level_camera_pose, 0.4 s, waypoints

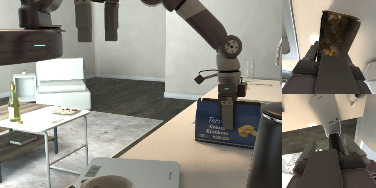R -90 6 686, 0 100 0, -42 0 -91, 94. L 267 261 913, 7 100 -3, -41 0 -91, 66. Camera 327, 0 19 98, 100 0 0
R478502421500600500458500409094 L567565478507600497459500409066

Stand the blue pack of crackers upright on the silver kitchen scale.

R477502421500600500458500409094 L567561479506600497460500408063
